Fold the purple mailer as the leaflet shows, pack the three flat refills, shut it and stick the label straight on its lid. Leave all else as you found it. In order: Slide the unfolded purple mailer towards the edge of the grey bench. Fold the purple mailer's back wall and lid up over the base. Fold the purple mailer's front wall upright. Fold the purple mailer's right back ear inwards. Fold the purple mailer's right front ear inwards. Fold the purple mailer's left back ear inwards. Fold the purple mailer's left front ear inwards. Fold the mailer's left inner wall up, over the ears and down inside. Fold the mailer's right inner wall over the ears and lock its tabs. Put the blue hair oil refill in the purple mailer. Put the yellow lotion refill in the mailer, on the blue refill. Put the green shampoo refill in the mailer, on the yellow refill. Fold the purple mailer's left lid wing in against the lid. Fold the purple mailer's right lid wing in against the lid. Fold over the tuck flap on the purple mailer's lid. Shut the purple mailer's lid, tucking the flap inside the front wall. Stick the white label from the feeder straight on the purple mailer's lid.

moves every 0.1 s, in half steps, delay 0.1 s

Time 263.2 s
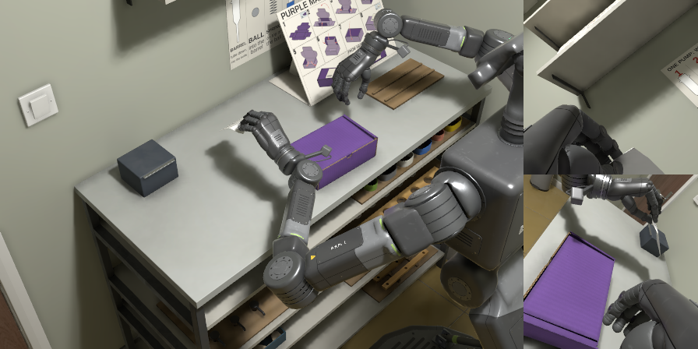C545 R560789619500600500412500453030t515524625i521569625m504569625r487570622l473572609e655757625 L499778583438531572520595476000t515458624i521447625m503447625r488451621l473450609e515793465

L612494533500504500500
L612494533500504500500
L612494533
L612494533500504500500e537528572
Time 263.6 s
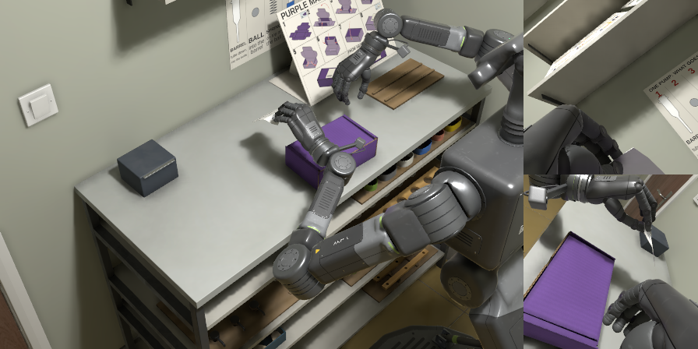C545 R560789619500600500412500453030t515524625i521569625m504569625r487570622l473572609e655757625 L519777589440531574519595476000t515458624i521447625m503447625r488451621l473450609e521800478

L612494533
L606498530500504500500
L601508523
L577530506
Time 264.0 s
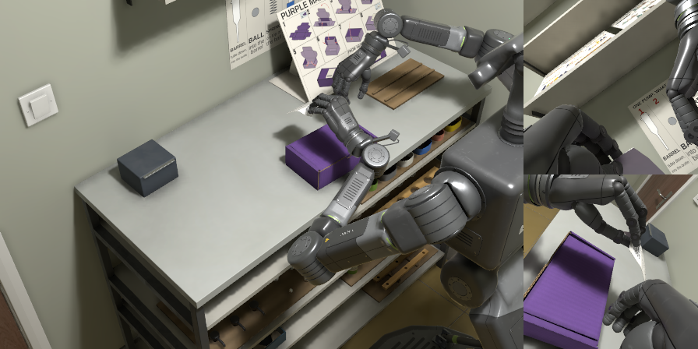C545 R560789619500600500412500453030t515524625i521569625m504569625r487570622l473572609e655757625 L541777596442531575519595475000t515458624i521447625m503447625r488451621l473450609e531806491

L550550487
L530558473
L524552468e510518471
L520546470i499509496
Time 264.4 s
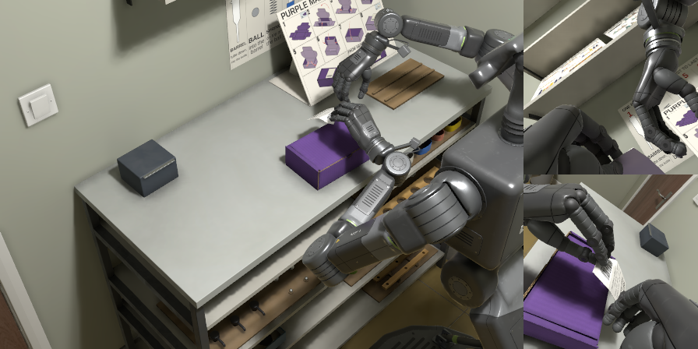C545 R560789619500600500412500453030t515524625i521569625m504569625r487570622l473572609e655757625 L551787594442531575519595475000t515458624i521447625m503447625r488451621l473450609e536812488

L520540472
L516536477
L512530481
L509528484
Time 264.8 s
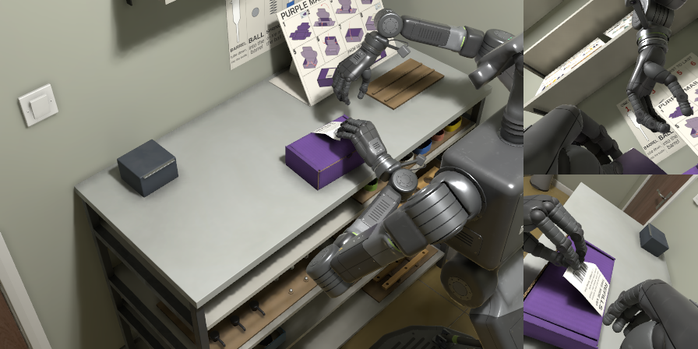C545 R560789619500600500412500453030t515524625i521569625m504569625r487570622l473572609e655757625 L555795589442531575519595475000t515458624i521448625m503447625r488451621l473450609e538814484

L509524487
L507516490
hold
hold
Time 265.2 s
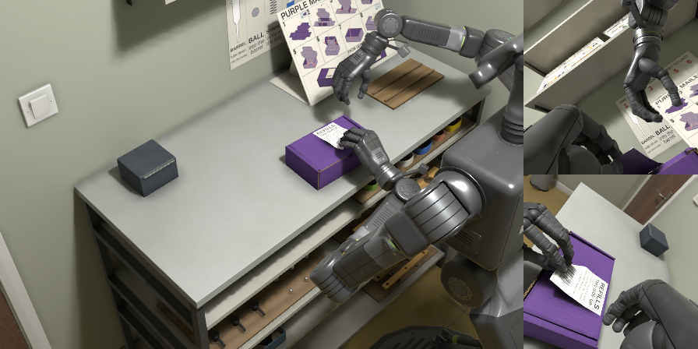C545 R560789619500600500412500453030t515524625i521569625m504569625r487570622l473572609e655757625 L556800587442531575519595475000t515458624i521448625m503447625r488451621l473450609e540815482

hold
hold
hold
L498498496
hold
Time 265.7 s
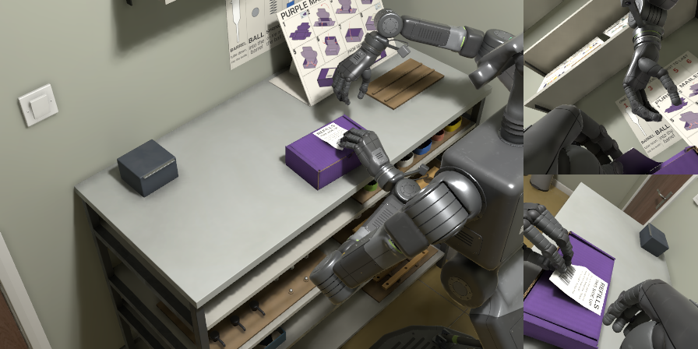C545 R560789619500600500412500453030t515524625i521569625m504569625r487570622l473572609e655757625 L556800587442531575519595475000t515458624i521448625m503447625r488451621l473450609e539815482

hold
hold
L507498498500496500500
L510498498500492500500
L508498500
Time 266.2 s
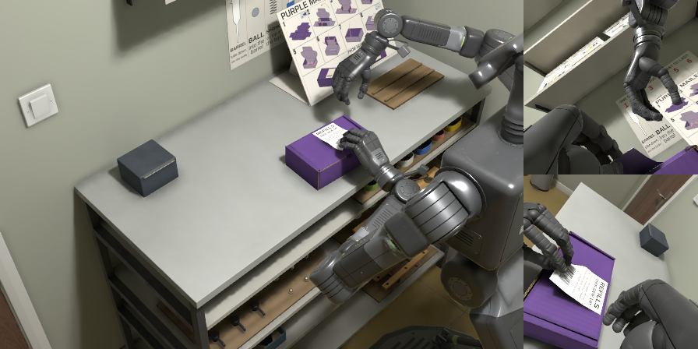C545 R560789619500600500412500453030t515524625i521569625m504569625r487570622l473572609e655757625 L557800587440531573520595475000t515458624i521448625m503447625r488451621l473450609e541816483

hold
hold
hold
R471514467
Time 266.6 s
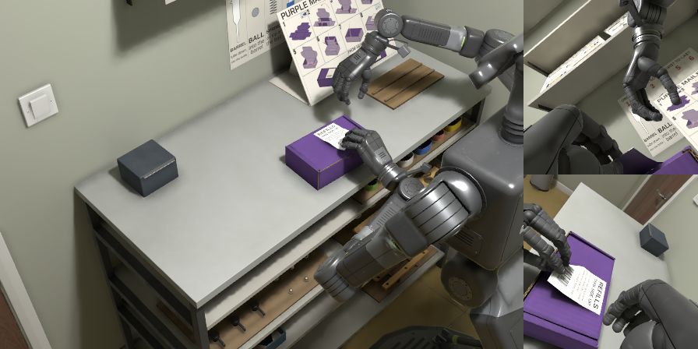C545 R560789619500600500412500453030t515524625i521569625m504569625r487570622l473572609e655757625 L557800587439531573520595476000t515458624i521448625m503447625r488451621l473450609e542817484

R441530440
R424540421
R427538426e437512482 L498498496
R450544448
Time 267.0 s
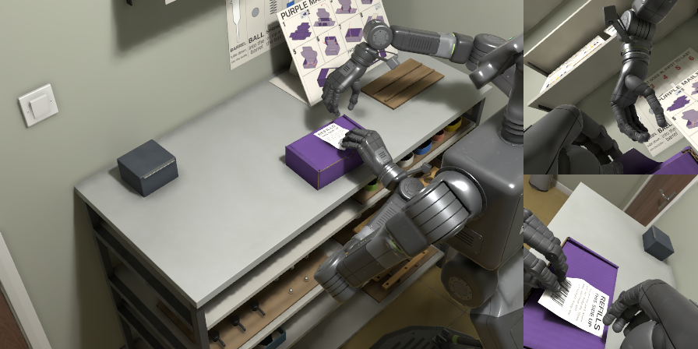C545 R549795608501600499412500453030t515524625i521569625m504569625r487570622l473572609e643760622 L557800587439531573520595476000t515458624i521448625m503447625r488451621l473450609e542817484

R475546471
R494540489
R500526497
R501512499
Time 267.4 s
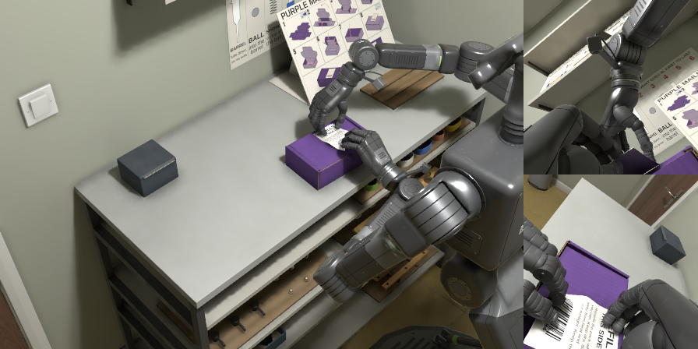C545 R544803603500600500412500453030t515524625i521569625m504569625r487570622l473572609e640764620 L557800587439531573520595476000t515458624i521448625m503447625r488451621l473450609e542816484

R501514499
hold
Rm501501501
R503512500500498500500
Rt499501499m501502501
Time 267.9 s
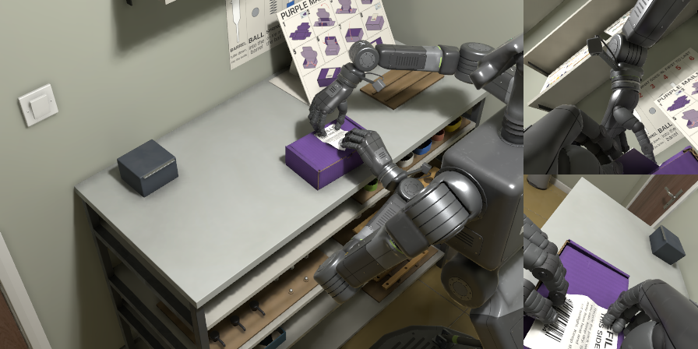C545 R544803603500600500412500453030t516524625i521569625m504568625r487570622l473572609e640764620 L557800587439531573520595476000t515458624i521448625m503447625r488451621l473450609e542816484

Rm500502501
hold
Ri500501500m500503501
Rt499501500
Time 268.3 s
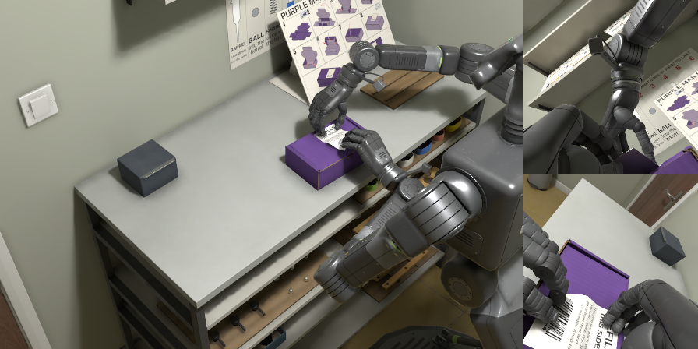C545 R544803603499600500412499452030t515524624i521569625m504569625r487570622l473572609e640764620 L557800587439531573520595476000t515458624i521448625m503447625r488451621l473450609e542816484

hold
Rt499500500m500502501
Rt500504500i500498500m500500501
Rt500506499i500497499m500499500
hold
Ri500498500 Lt500492497i499507497m501503499
Rt500503500 L501496499t500497499i500502499m500501499
Lt500501500i500499500m500499500r500499500l500499500
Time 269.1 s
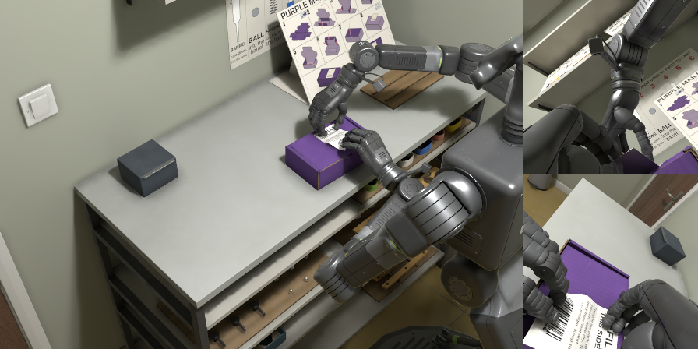C545 R543803603499600500412499452025t515527623i521566625m504568624r487570622l473572609e640764620 L557800587439531573520595476000t515459624i521447625m504447625r488451621l473450609e542816484

Rt500501500i500501500 Lt500501500i500499500r500498500l500498500
R503512500m500500501 L500496497t500502500i500498500m500498500r500497500l500497500
Rt500499500i500502500 Lt500502500i500497500m500497500r500497500l500497500
Rm500501501 Lt500503500i500496500m500496500r500497500l500497500
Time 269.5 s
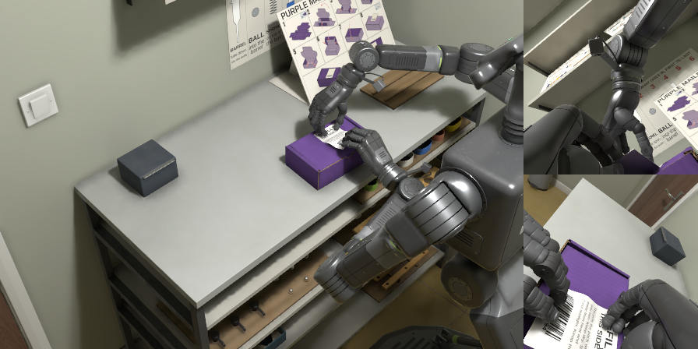C545 R543803603499600500412499452026t516527623i521567625m504568624r487570622l473572609e640764620 L557799587439531573520595476002t515462624i521445625m503445625r488449621l473448609e542816484

hold
L500498500i500499500
Lt500501499
Rt500501500 Lt500502499i500498500m500497500r500497500l500497500
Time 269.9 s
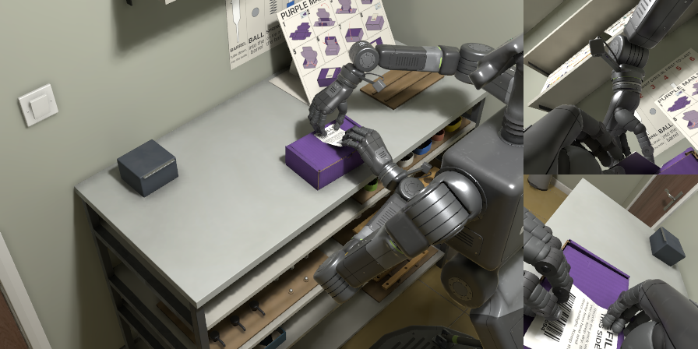C545 R543803602499600500412499452026t515527623i521567625m504568624r487570622l473572609e640764620 L557799587439531573520595476007t515464624i521443625m503442625r488447621l473446609e542816484

Lt500504499i500497500r500492500l500492500
L501496499t500504500l499492500
Lt500503500l499494500
Lt501504501i500497501m500497500r500496500l500495500
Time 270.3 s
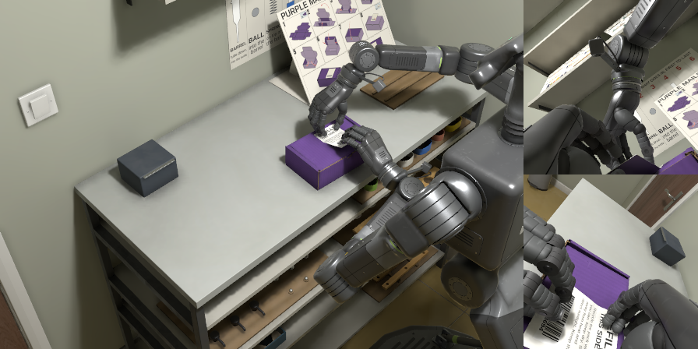C545 R543803603499600500412499452026t516527623i521568625m504568624r487570622l473572609e640764620 L557799587439531573520595476015t515469624i521440625m503439625r488439621l473438609e542816484

hold
L499498499t501503500l500498500
L499498499t501501500i500499500
hold
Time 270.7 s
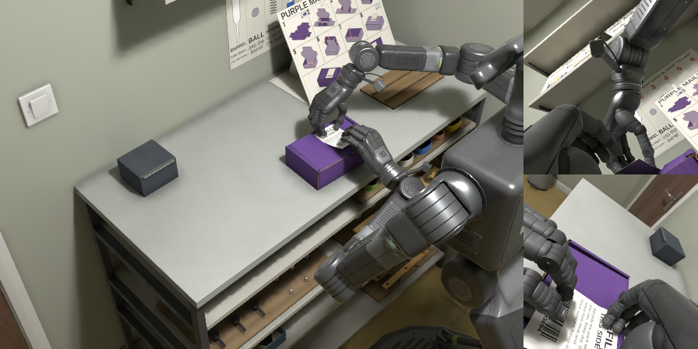C545 R543803603499600500412499452026t515527623i521568625m504568624r487570622l473572609e640764620 L557799587439531573520595476021t515473624i521437626m503436625r488436621l473434609e542816484

L505498494t500499500
L508496488t500498500i500499500
L512496484
L514494483t500496500e500502497
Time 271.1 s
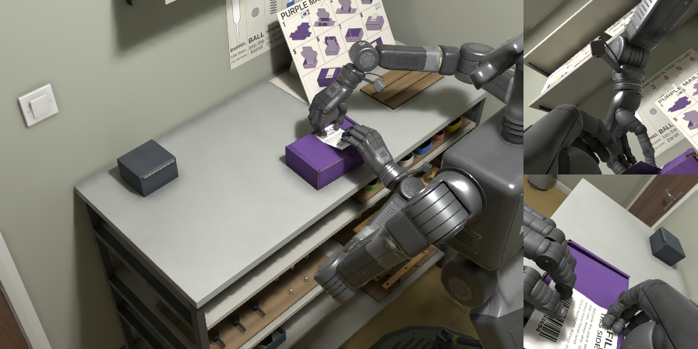C545 R543803602499600500412499452025t516527623i521568625m505567624r487570622l473572609e640764620 L558798586439531573520595476023t515474625i521436626m503436625r488436621l473434609e542817483

L515494481e500502497
L514494483r499499500l500499500
L511498485
L508498488
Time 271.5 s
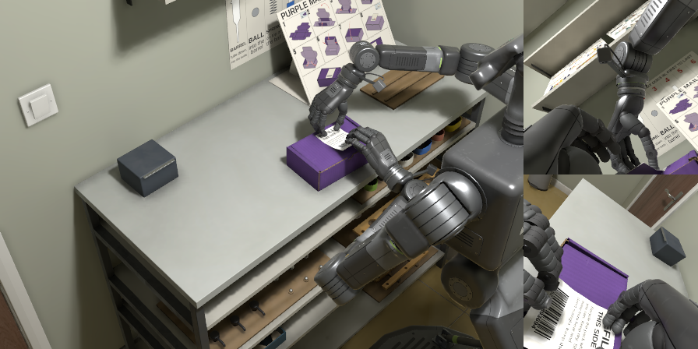C545 R544803602499600500412499452025t517528623i521568625m504567624r487570622l473572609e640764620 L561798582439531573520595476019t515470625i521436626m503436625r487435621l473433609e542817482

Rt498499501 L507498493
hold
hold
hold
